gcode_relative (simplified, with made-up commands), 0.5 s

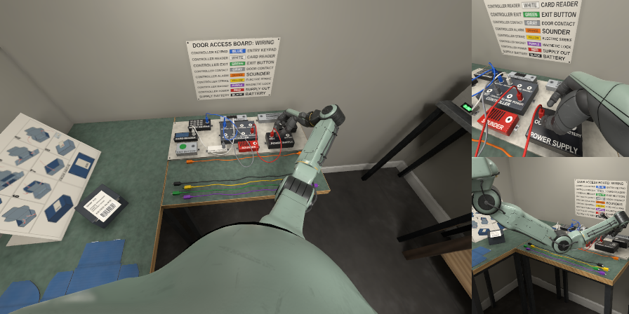R 768 -32 943, -17 53 -83, 95 33 1, 13, tips 20 34 149, 21 78 150, 8 53 83, -13 49 76. Base. Head 14 53. Camera 102 17 1568, 58 14 -80, 23 -97 0

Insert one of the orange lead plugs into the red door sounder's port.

G91 G1 X-8.2 Y-22.4 Z33.7 A-17.3 B-8.2 C4.5 S11.4
M100 (thumb) -1.0 0.8 0.0
M100 (index) -0.9 -1.0 0.3
M100 (middle) 0.2 -0.2 2.4
M100 (ring) 0.0 -0.1 2.1
